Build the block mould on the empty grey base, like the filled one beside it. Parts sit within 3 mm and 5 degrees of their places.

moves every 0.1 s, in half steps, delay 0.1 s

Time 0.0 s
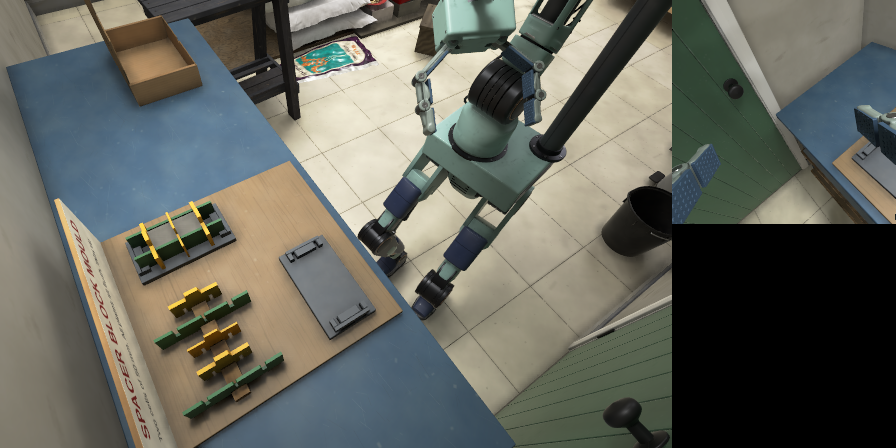C558 R558594354513555418401507489138e627552453

hold
E500494
E500479
E500457
E500431
E515421
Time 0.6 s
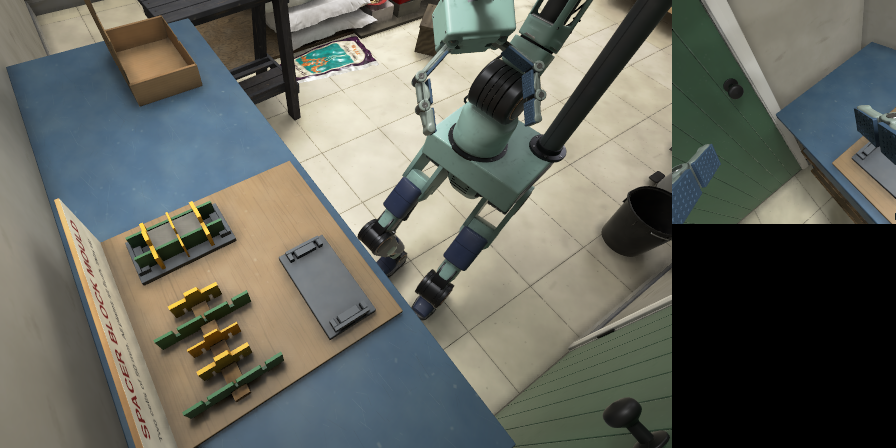C558 R558594354513555418401507489138e627552453

E561443
E609469
E645489
E665497
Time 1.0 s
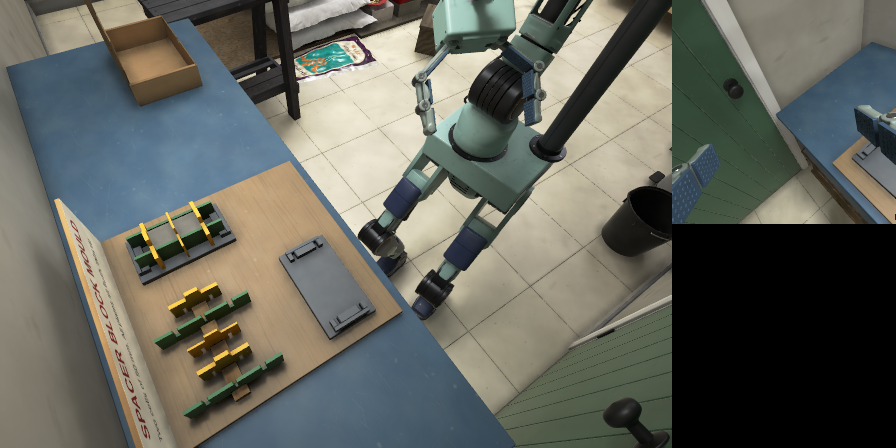C558 R558594354513555418401507489138e627552453

E674499
E678500
E659518
E603568
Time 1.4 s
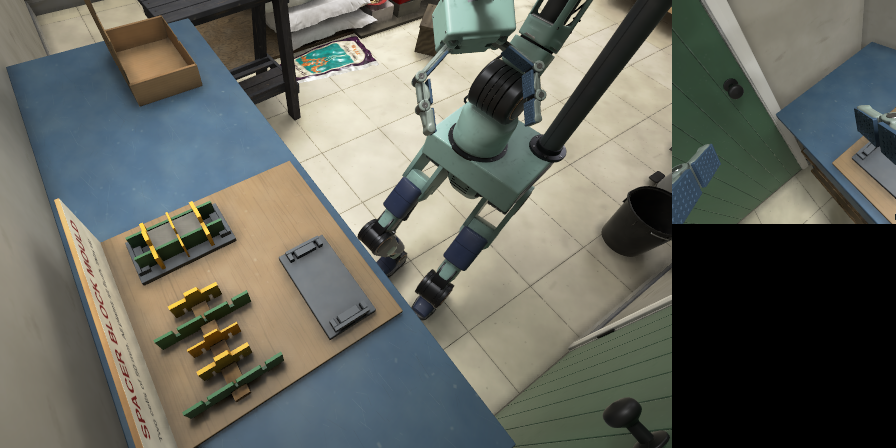C558 R558594354513555418401507489138e627552453

E551607
E517625
E505618
E501598
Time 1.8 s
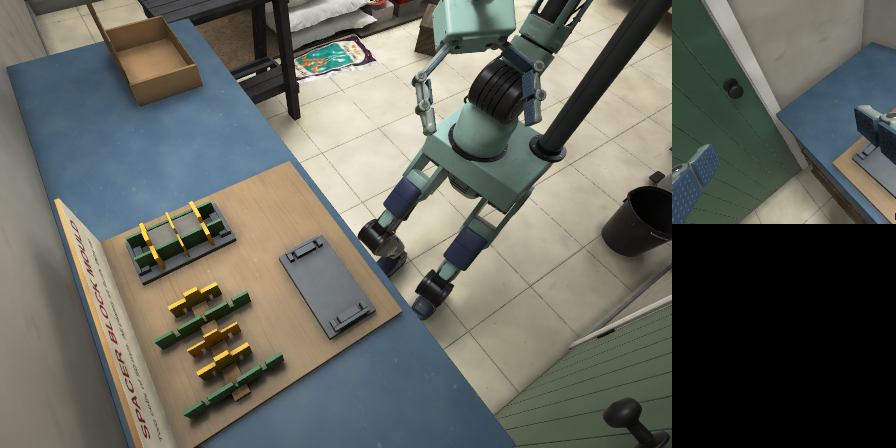C558 R558594354513555418401507489138e627552453

E500573
E500545
hold
hold
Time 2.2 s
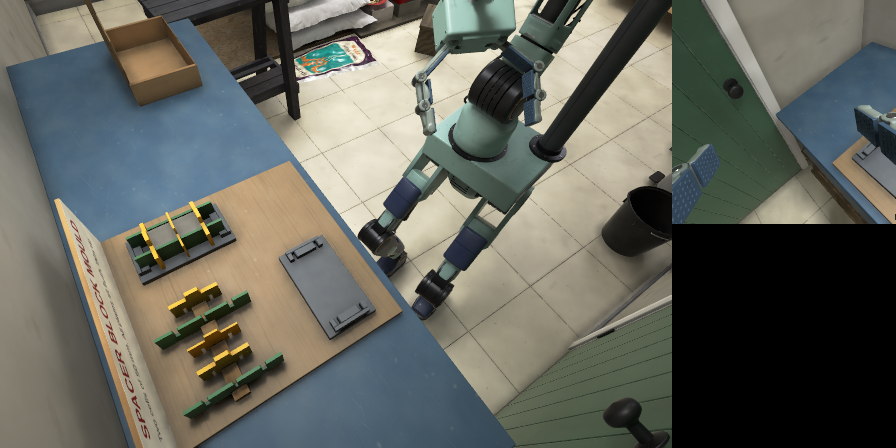C558 R558594354513555418401507489138e627552453

hold
hold
hold
hold
R480514495503506499460
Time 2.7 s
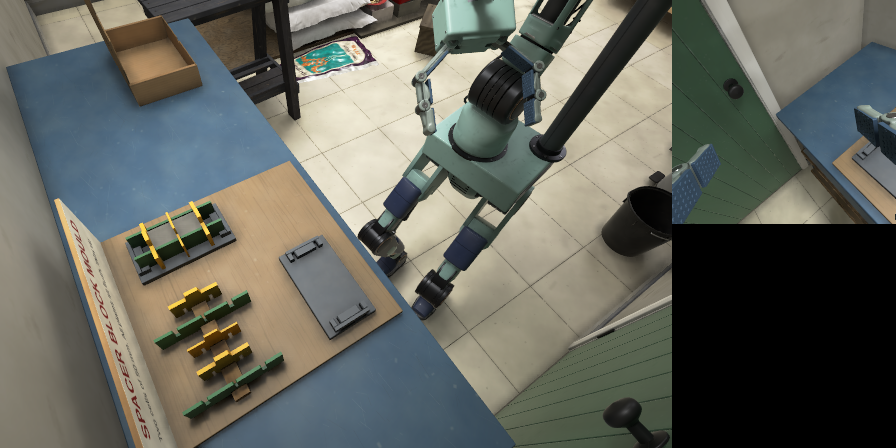C558 R558594354513555418401507489138e627552453

R458530488506512499460e475490491
R435546479506518499460e461486487
R420556477508524498460e452482479
R414562475508526498460e446482474
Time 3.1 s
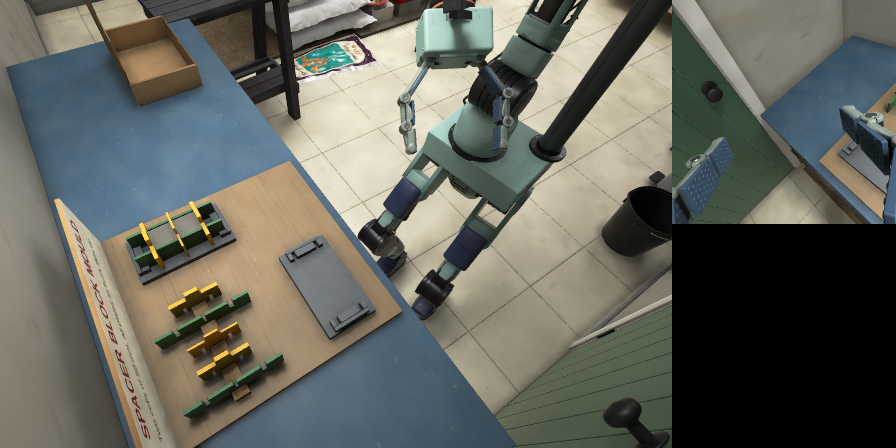C558 R550600352507557418400508497116e622550451

R410564475508528498460e439484477
R410564475510528499460e434486473
R410562475510528499460e435486464
R410564475510528499469e438488452
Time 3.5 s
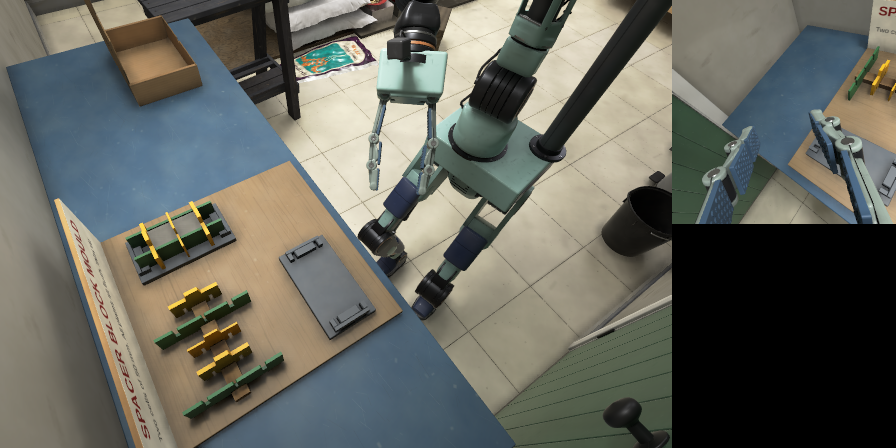C558 R529615346491564423402510519051e608546445

R410564475510528499500e443492436
R408564474510528499500
R410562475510528499500
R407562475509530501500
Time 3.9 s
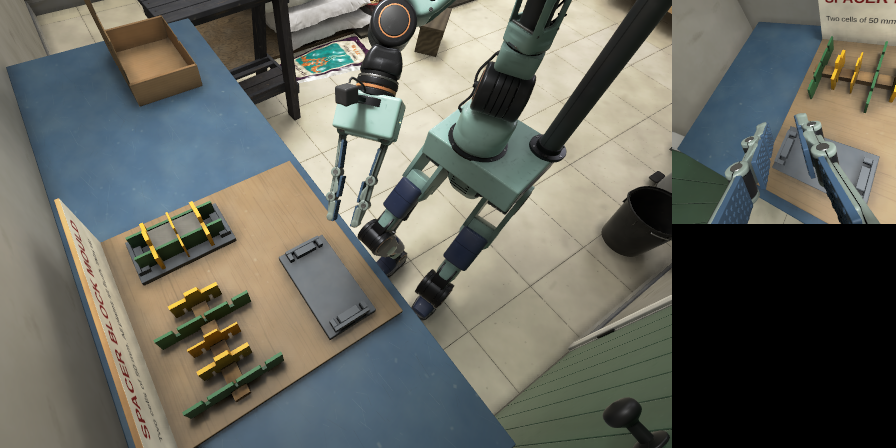C558 R509629340479570432408509538028e595544430

R407564475507530500500
R410564475508528498500
R410562475510528499500
R410562475509528501500
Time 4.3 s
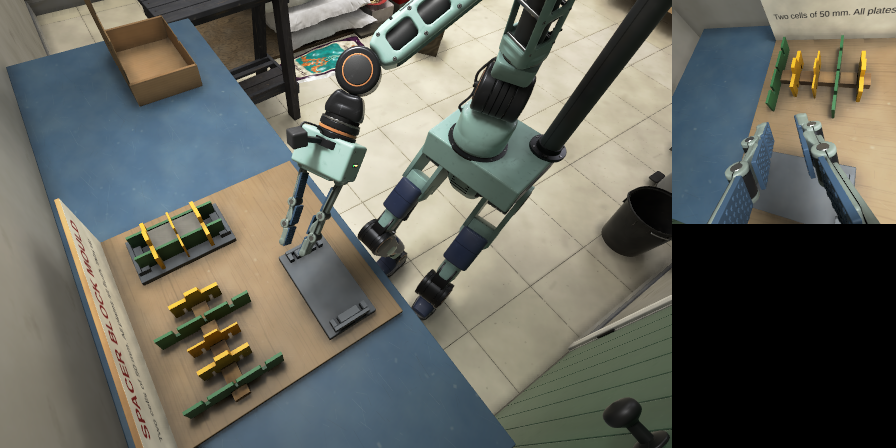C558 R492642335468574441417508555028e585548409

R409562472507528500500
R407558468508528498500
R410554463510528499500
R413552458509528501500
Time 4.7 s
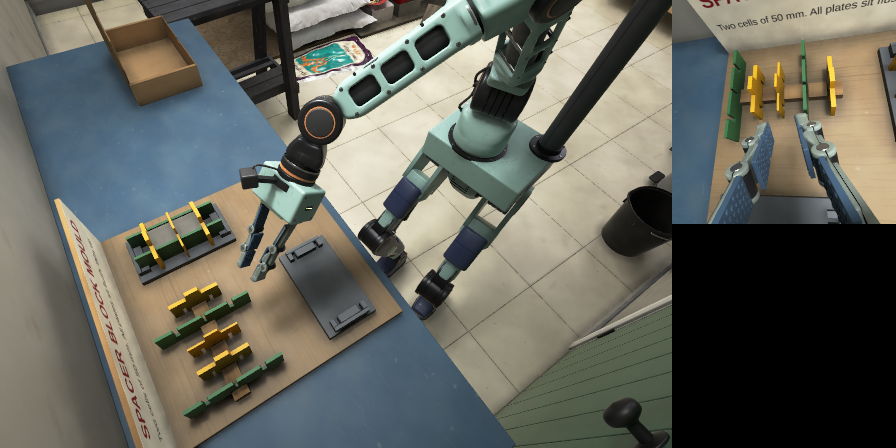C558 R470656328458579455431504572028e574558388

R420544458507526500500e475588400
R437532465504520500500e481578420
R459520472504512500500
R478508486502506501500
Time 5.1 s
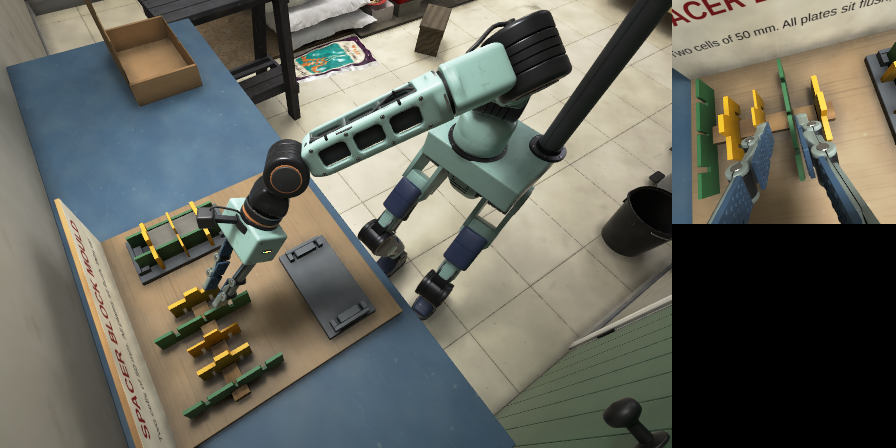C558 R456665321453582466443501582028e568575368

hold
R499500502499502502500
hold
hold
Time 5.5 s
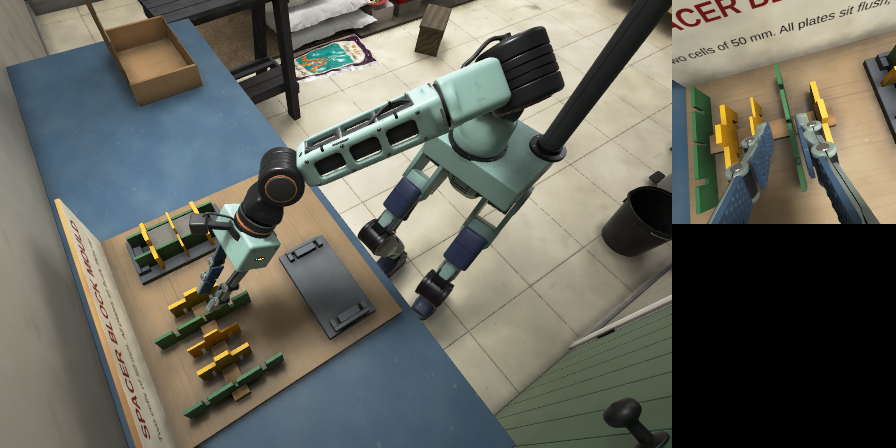C558 R454666319452582468445500584028e567579365

R494516499
R487536494499502502500
R482552491
R482556491499502502500
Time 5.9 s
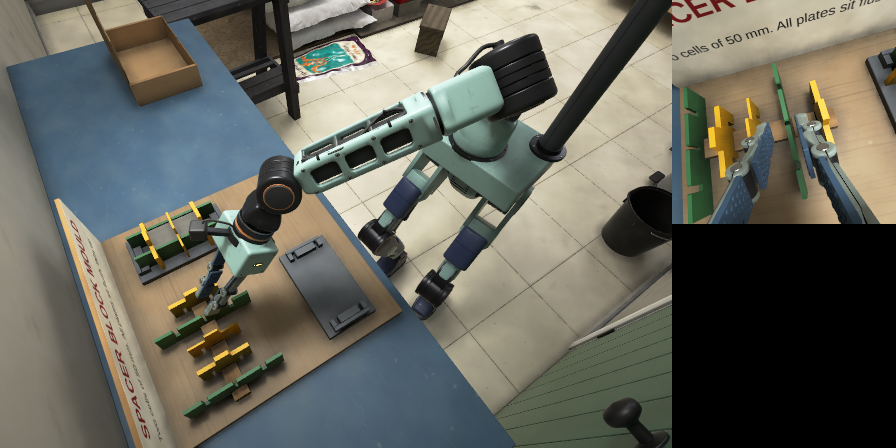C558 R452671318451581469446500584028e565581364

R483554494
R486546492
R490538494
R491530495
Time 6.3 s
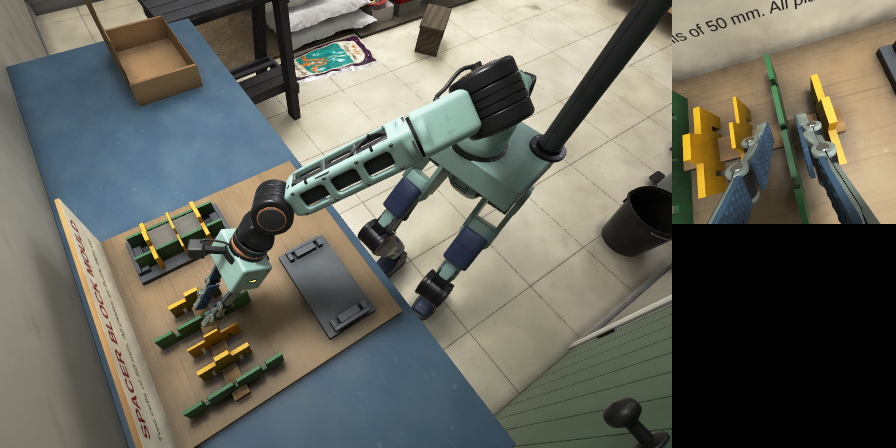C558 R448682317450581469447500585028e560587362

R495518497
hold
hold
R500500500500500500472
hold
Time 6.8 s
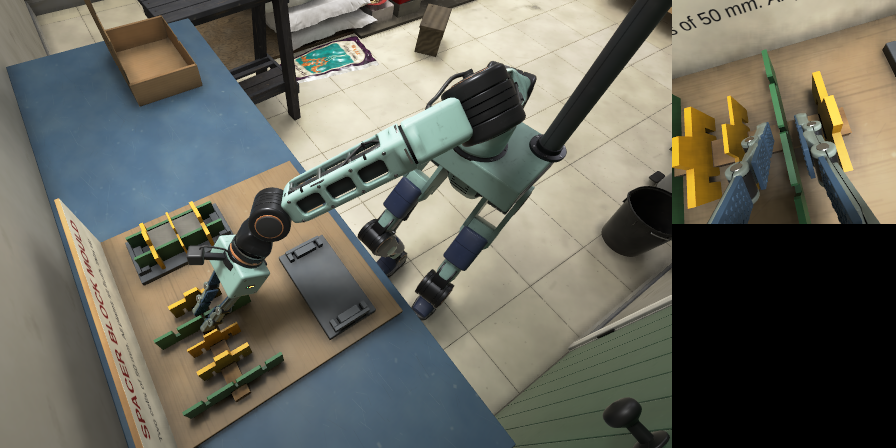C558 R448686316450581469447500585028e558590361

hold
hold
hold
hold
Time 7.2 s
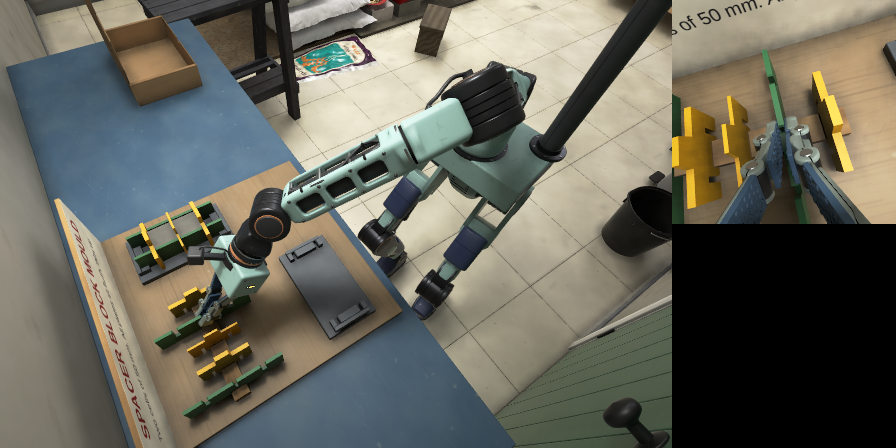C558 R448686316450581469447500585006e558590361

hold
hold
R502476501
R507450504
R524426515
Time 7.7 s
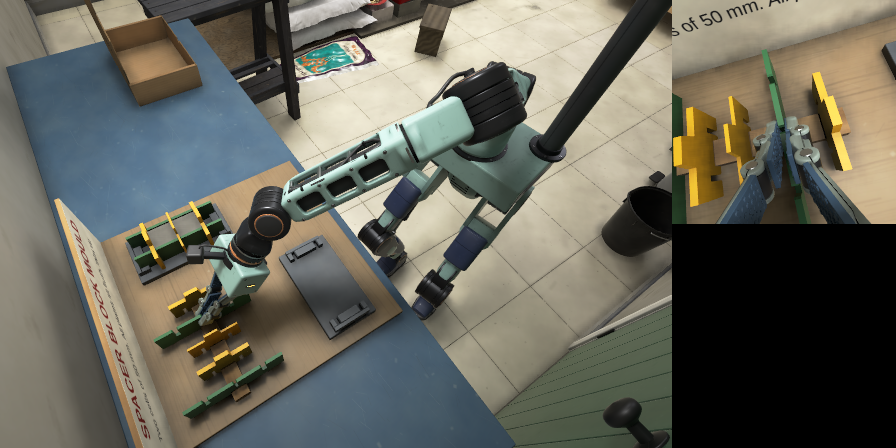C558 R448683316451581469447500585006e559589361

R543422526
R554430531500496500500
R558446529500490500500
R552470523500478500500
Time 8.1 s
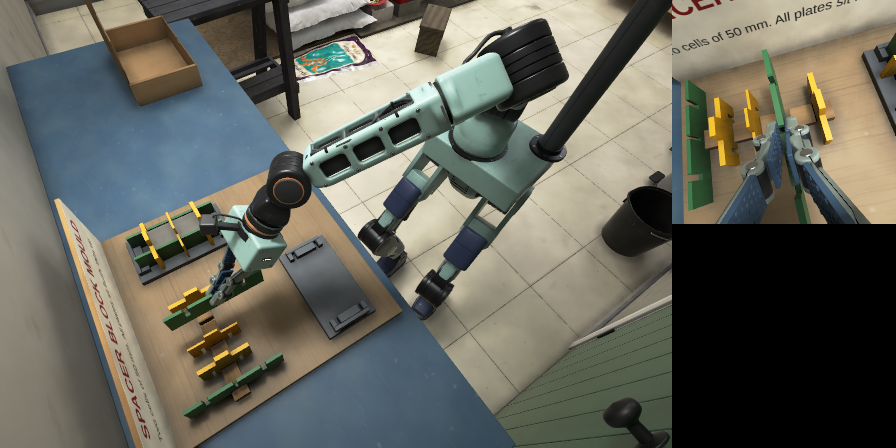C558 R457668322451581468445500583006e567577366

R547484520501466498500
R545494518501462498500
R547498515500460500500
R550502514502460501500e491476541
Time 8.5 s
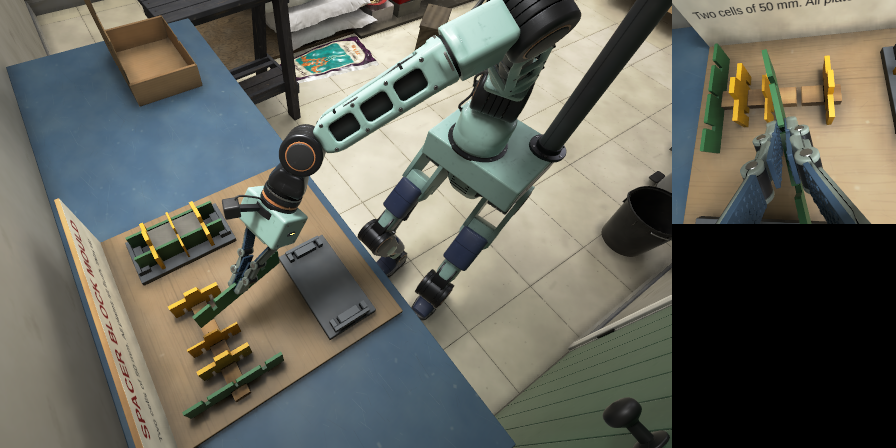C558 R467665326460581457426500568006e568566378

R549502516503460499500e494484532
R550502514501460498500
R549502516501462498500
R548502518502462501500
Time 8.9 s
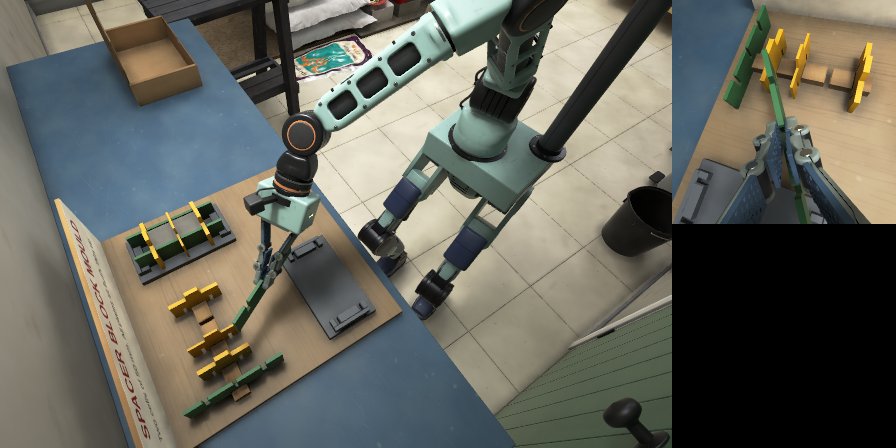C558 R478666329475582448410499543006e567562387

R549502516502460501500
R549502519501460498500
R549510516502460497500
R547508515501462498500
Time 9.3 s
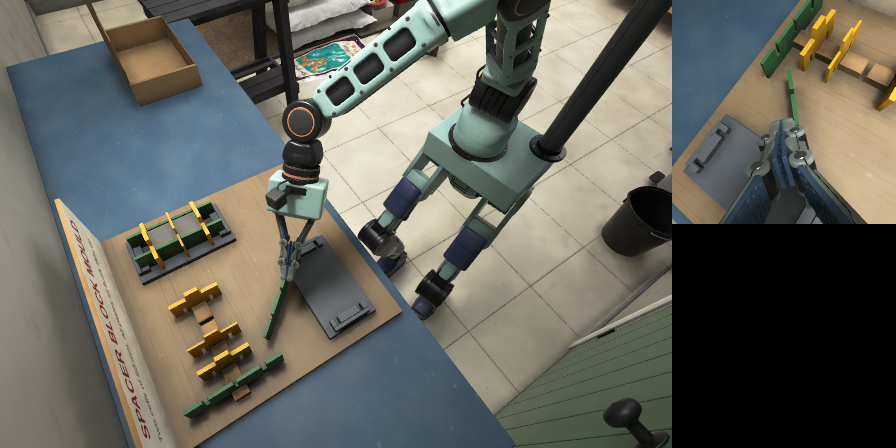C558 R488667333490582444401498515000e565559392

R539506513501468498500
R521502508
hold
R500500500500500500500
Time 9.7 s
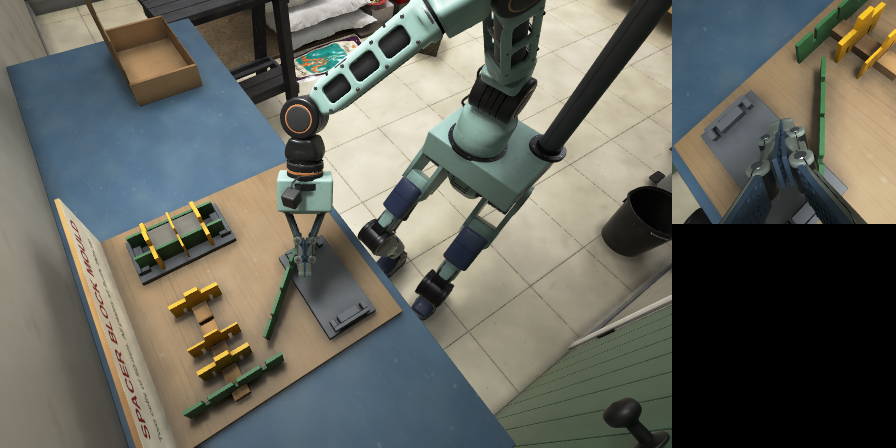C558 R495668335501583444400499497000e564559394

hold
R498500499
R497500498500504500528
R486502496504512500500
R472502492506522501500
R464504490508528503500
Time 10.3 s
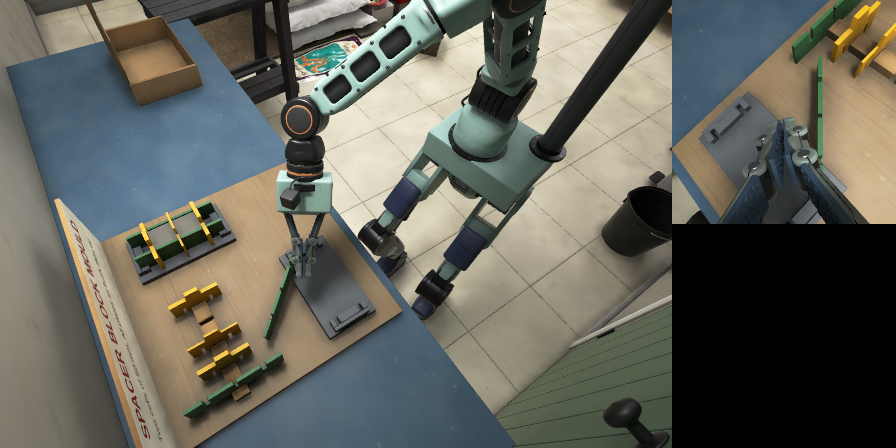C558 R493668334499583445400499501008e564559393

R461506490509530501500
R469510490509530501500
R473518490506526501500
R483528494
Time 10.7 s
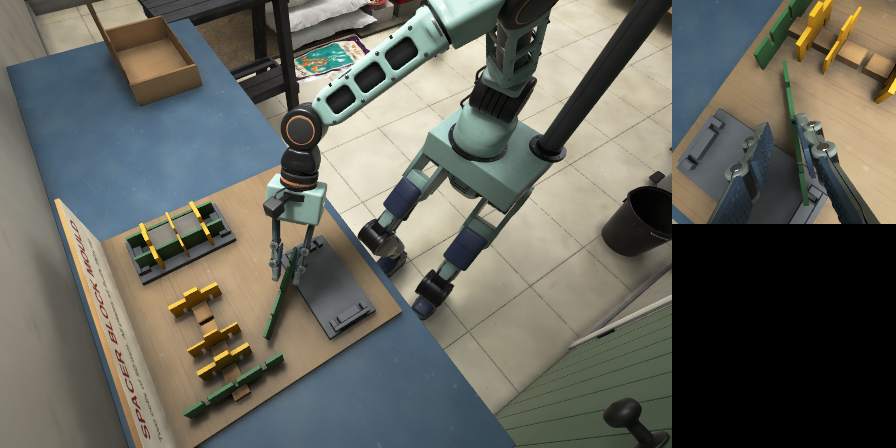C558 R487669333488586450402498519028e566561388

R489536495502504501500
R493538496
R499538494
R499536497
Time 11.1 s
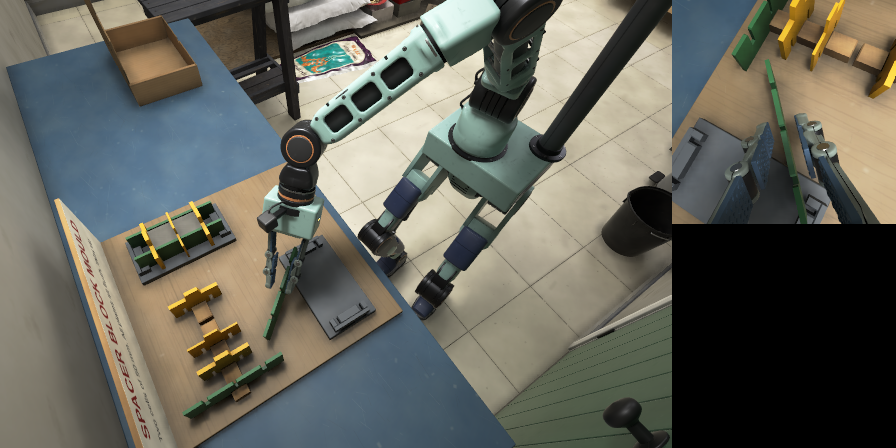C558 R483676331484587454404497528028e563564385

R498528499
R499516497
R501504498
hold
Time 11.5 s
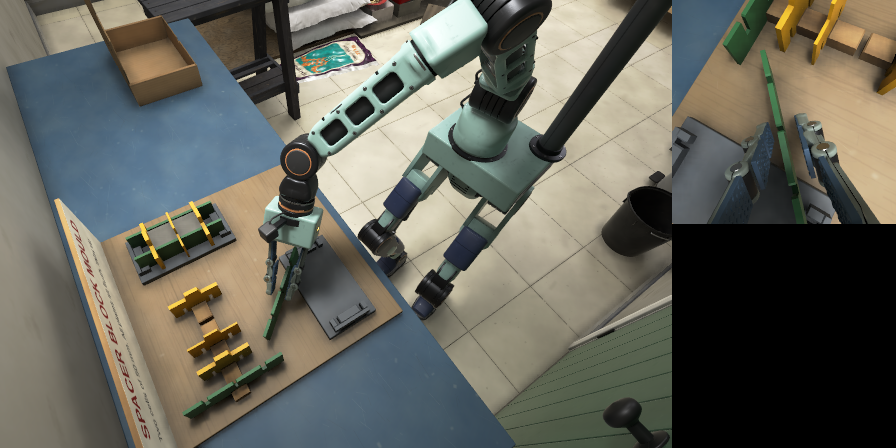C558 R483683330484587454404497528028e561567383

R499498502500500500472
R500500500
hold
hold
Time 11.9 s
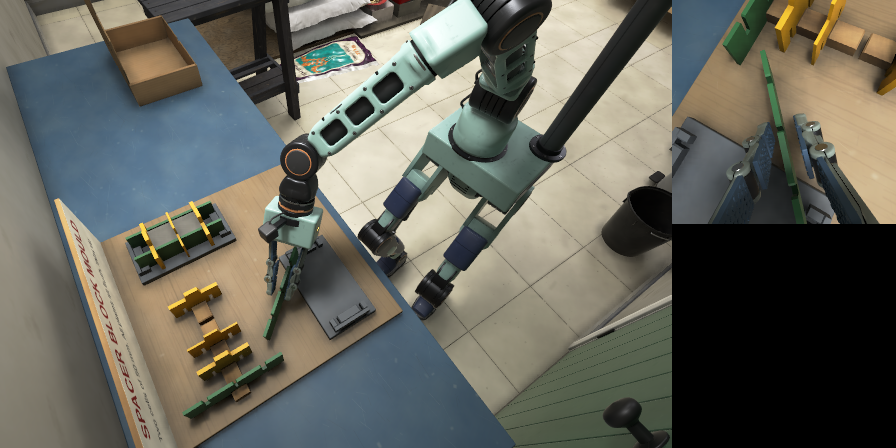C558 R483682330484587454404497528021e561567383

hold
hold
hold
hold
R501480503500498500500
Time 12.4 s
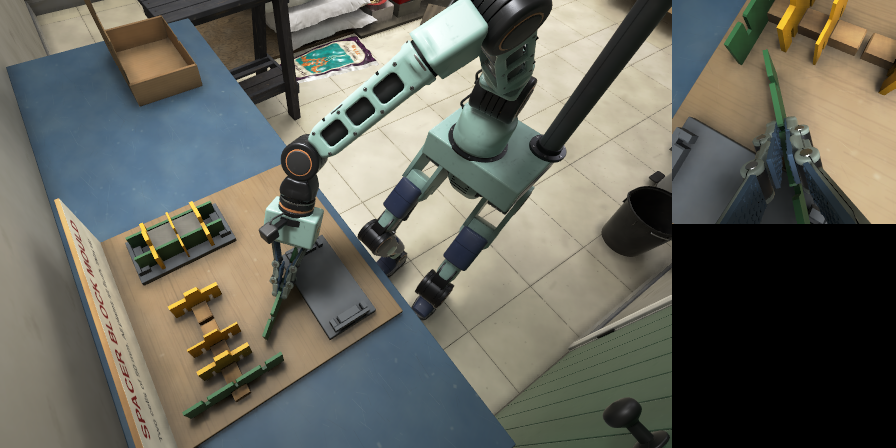C558 R483682330484587454404497528006e561567383

R506462506500494500500
R517454506497484501500
R524460510496472500500
R529472513495466497500
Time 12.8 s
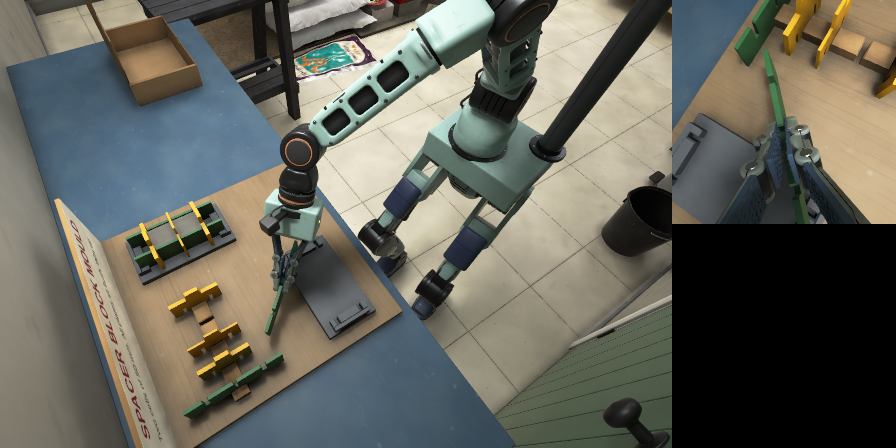C558 R485677331486587453403497522006e563564386

R534480517495464497500
R541488518497464498500
R544492520497464498500
R546498521497464498500
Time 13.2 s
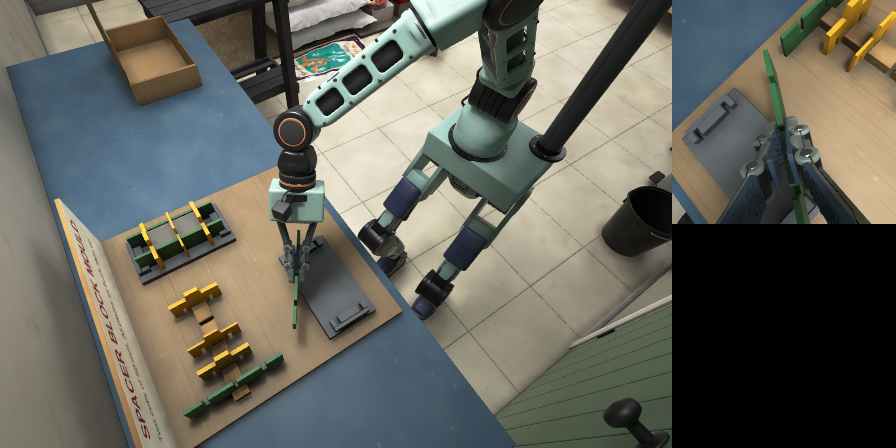C558 R492672334501586448400499496006e561562391

R544498520496466495500
R544498520498466496500
R541500521497464498500
R541500521497464498500
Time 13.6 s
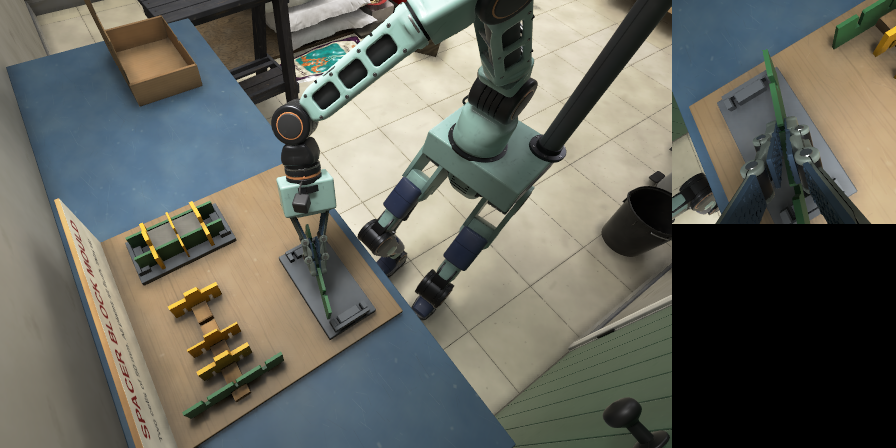C558 R502672339516584449405500470006e559562394

R540500520497466498500
R530508516497476498500
R520516510498484499500
R510512504
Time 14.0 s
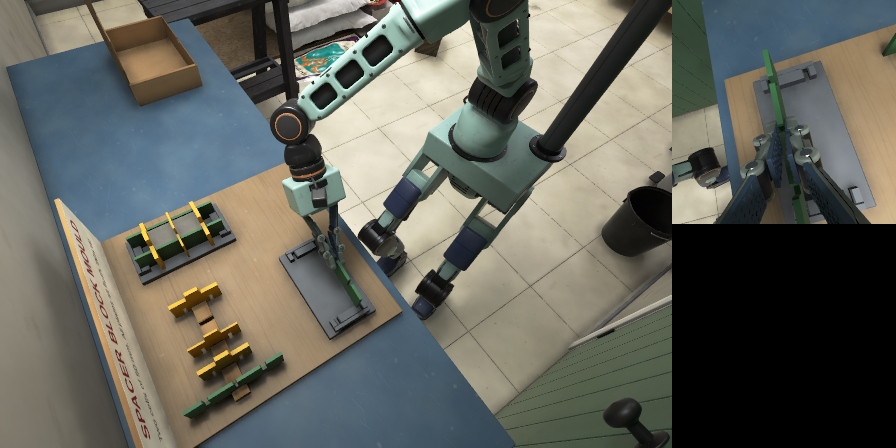C558 R510673343529583452414500448006e557562395

hold
hold
hold
R497502501499500497500
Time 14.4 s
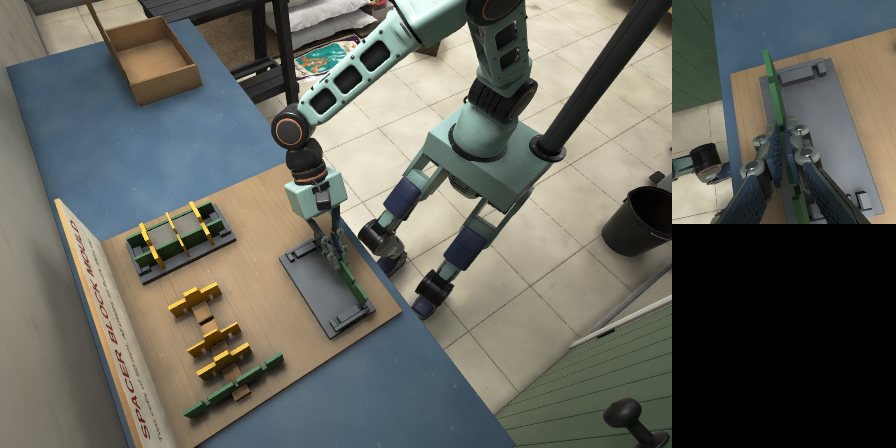C558 R511675343531583453416500446006e557563394

R494506501
R496508500
R500506500498500499500
R502510501e496508491
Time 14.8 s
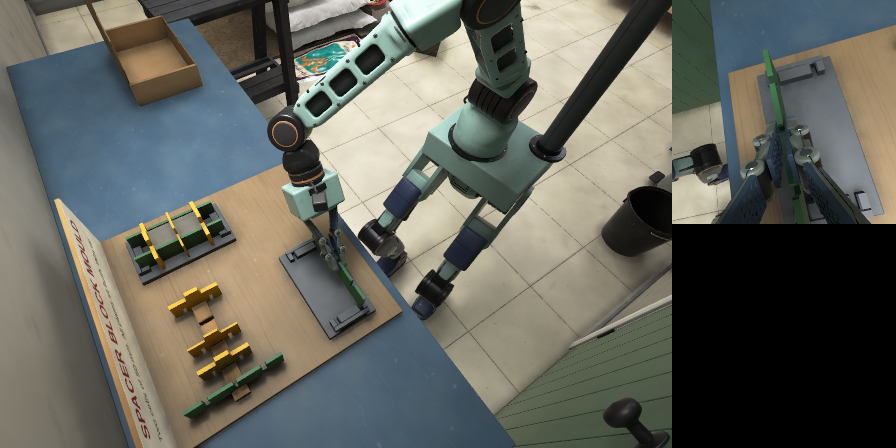C558 R510676343532582453416501446006e555564394

R499514502
R502512497
R502508497
R502508497
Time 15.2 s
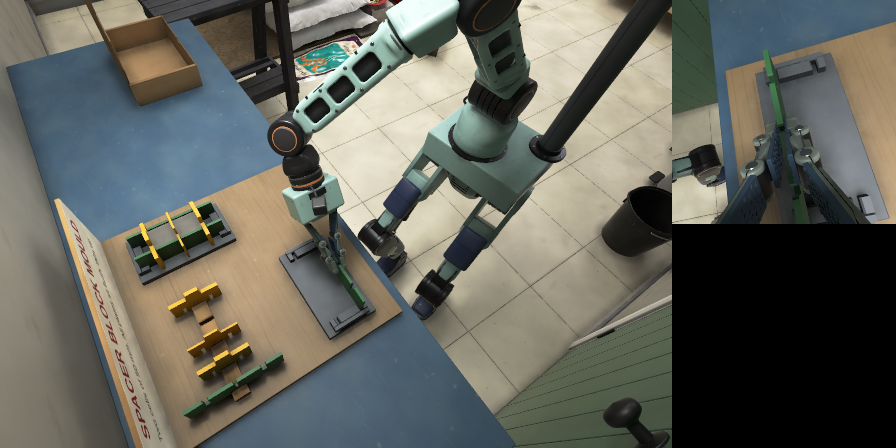C558 R510679343532582452416501446006e554566392

R500508500498500499500
R499510502493500496500
R498512503491500495500
R498506503495500497500
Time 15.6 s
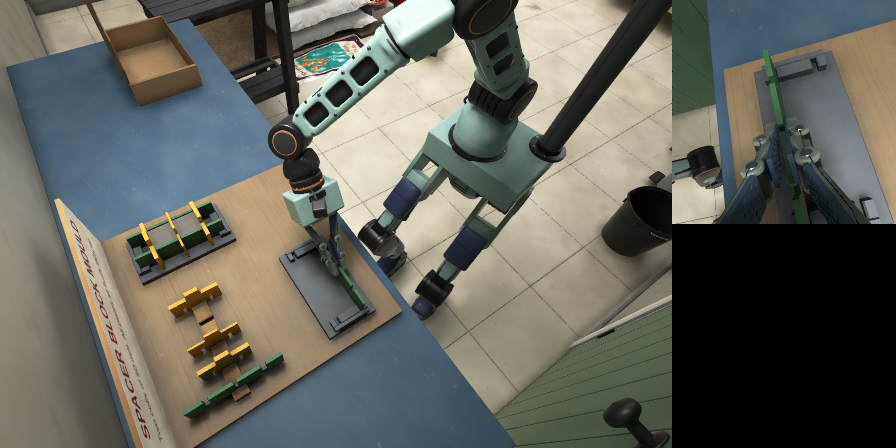C558 R510682343533580451416501446006e552567392

R499500502
hold
hold
R500500500500500500522
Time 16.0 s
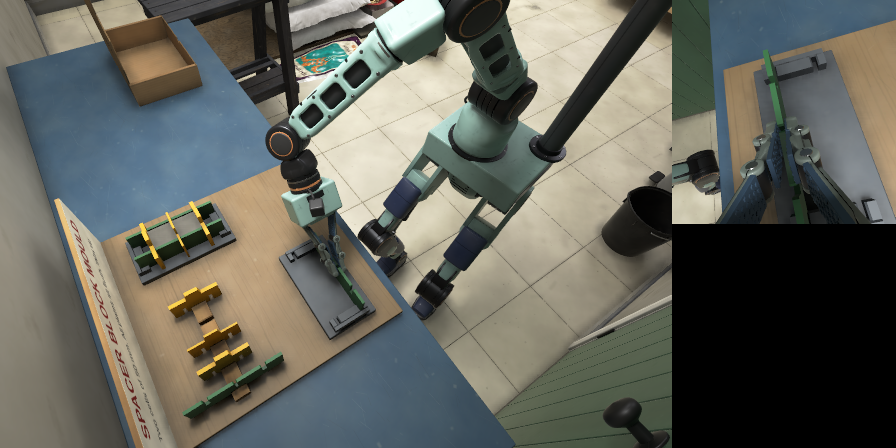C558 R510683343534579449416501446006e550568392

hold
hold
hold
hold
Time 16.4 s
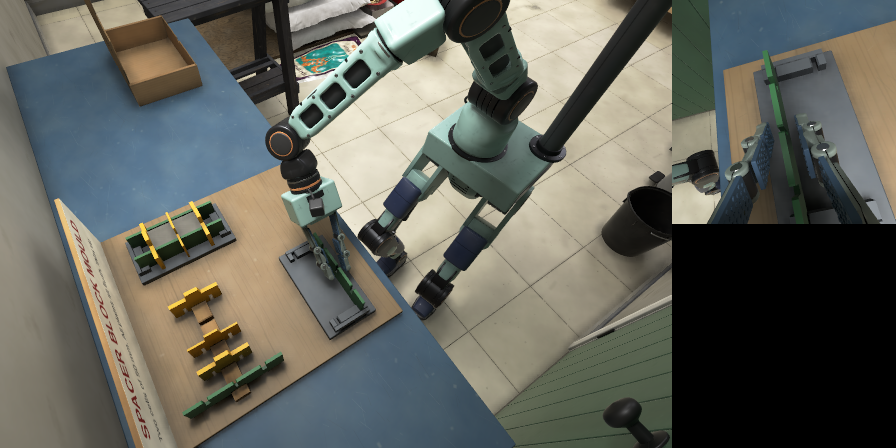C558 R510683343534579449416501446028e550568392

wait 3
R499476502
R497452501
R493442493500506500500
R487448483500514500500
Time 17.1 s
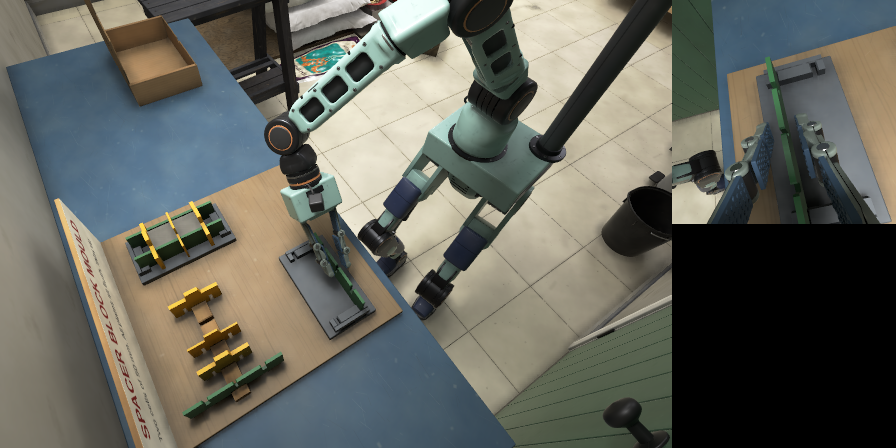C558 R510678343534579449416501446028e552566394

R482464472500524500500
R477482465500532500500
R476494459501538498500
R474498455500540500500
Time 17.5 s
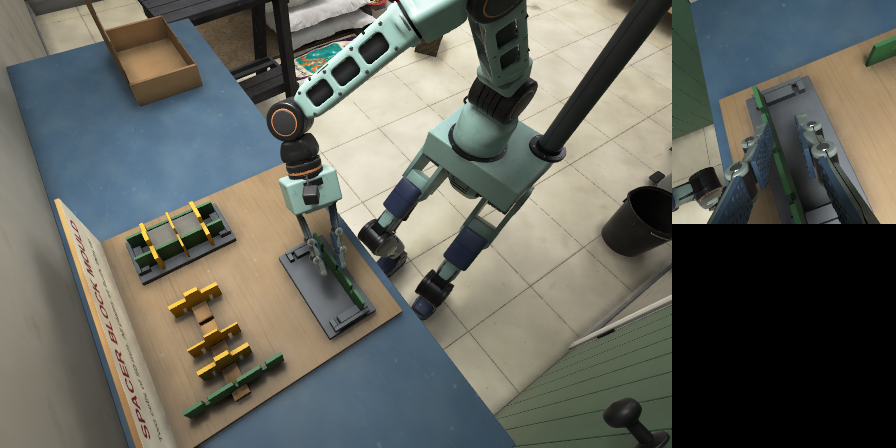C558 R506670338525579444408501460028e557562395

R475498454500538500500
R474498455502538501500
R474498455502538501500
R474498455499538502500
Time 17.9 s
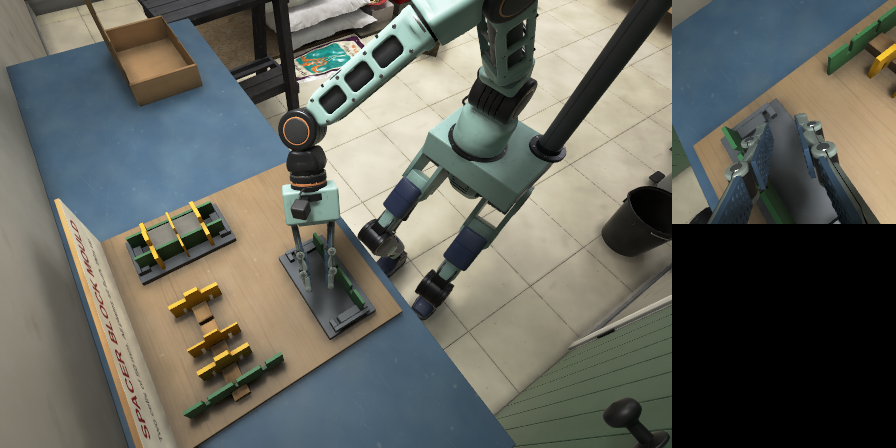C558 R501669328509579440401502488028e561561393

R472498454499538502500
R473498453502538501500
R471498449502538501500
R470498446502538501500
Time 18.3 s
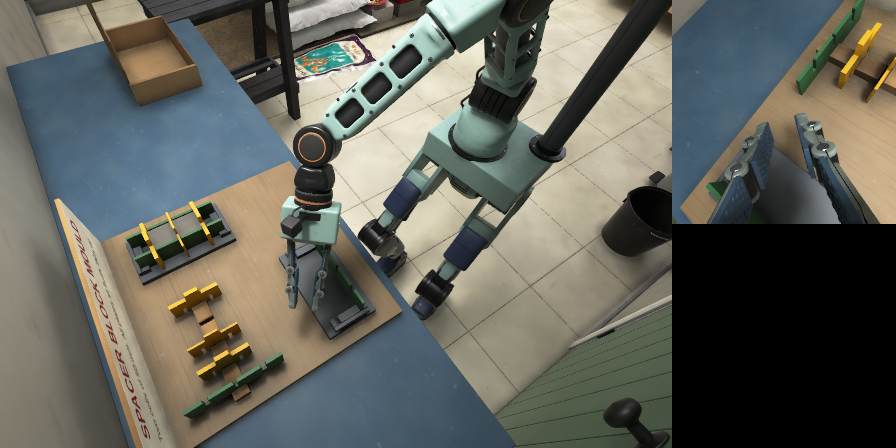C558 R495669318491580440401502517028e566561389

R469498448499538502500
R469496448499538502500
R467498447502538501500
R467498447502538501500
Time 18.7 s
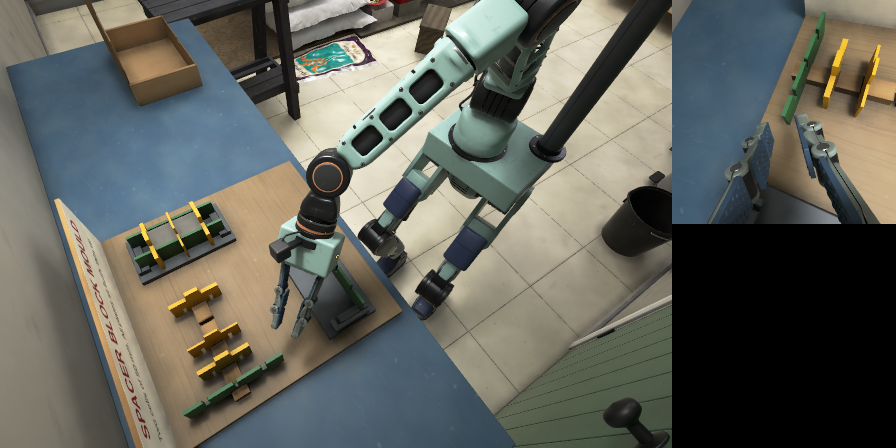C558 R489668308477580444409502541028e570564381

R467500451500538500500
R463502454499540502500
R458508458501540503500
R457512464502538501500
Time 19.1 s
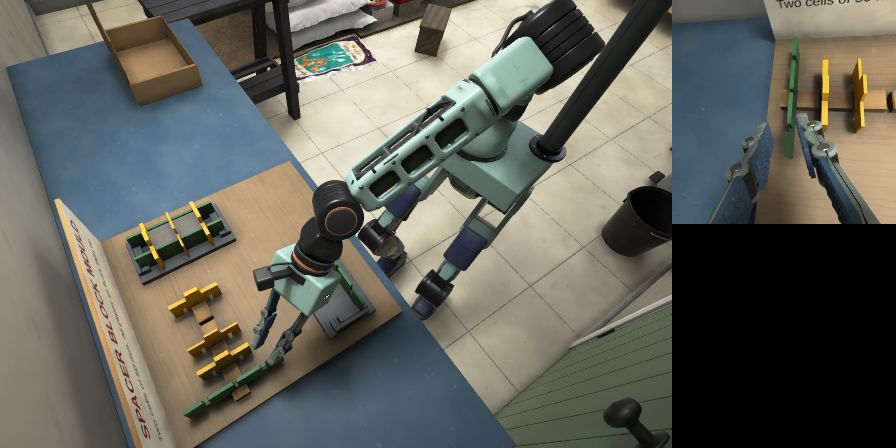C558 R480668296461580455426502567028e576573367

R459512472500534500500
R466510479499526502500
R480506487499516502500
hold
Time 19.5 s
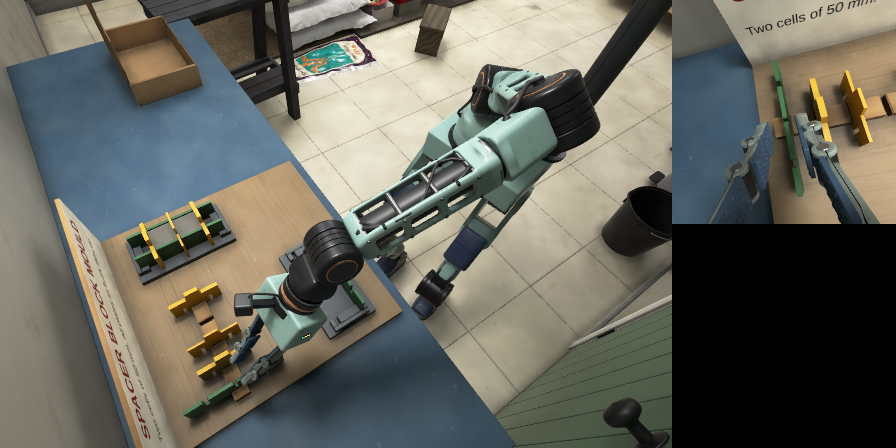C558 R472671289451581467444501583028e579588354

hold
hold
R497522498
R493542493
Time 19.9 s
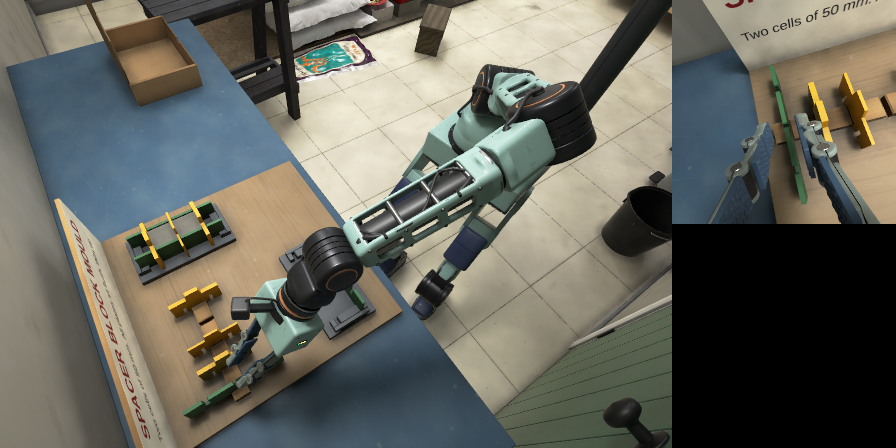C558 R471671289450580468447501585028e580589352

R487552490
R487548490
R487542494
R490536494500498500500
